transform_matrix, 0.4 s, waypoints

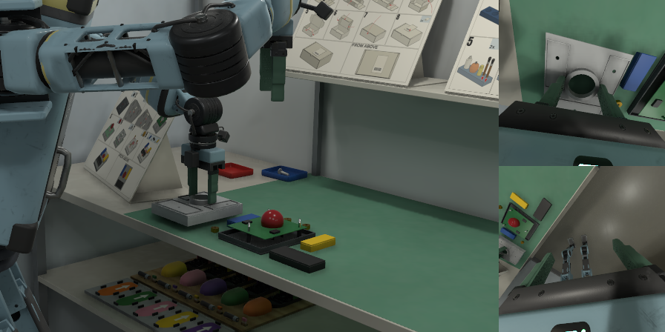R 446 -168 1172, 0 0 -100, 0 -100 0, 110. L 376 369 836, 0 1 -100, 57 -82 -1, 61. Base. Camera 215 -1503 1362, 14 96 -23, 99 -14 2
right matrix: 1.000 0.000 0.002 0.446 0.000 -1.000 0.001 -0.168 0.002 -0.001 -1.000 1.172; gripper: 0.110
left matrix: 0.822 0.569 0.001 0.376 0.569 -0.822 0.009 0.369 0.006 -0.007 -1.000 0.836; gripper: 0.061
base: 0.000 0.000 0.000

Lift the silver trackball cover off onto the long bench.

right matrix: 1.000 0.000 0.002 0.445 0.000 -1.000 0.001 -0.168 0.002 -0.001 -1.000 1.172
left matrix: 0.822 0.570 0.006 0.377 0.570 -0.822 0.009 0.368 0.010 -0.004 -1.000 0.821; gripper: 0.052
base: 0.000 0.000 0.001
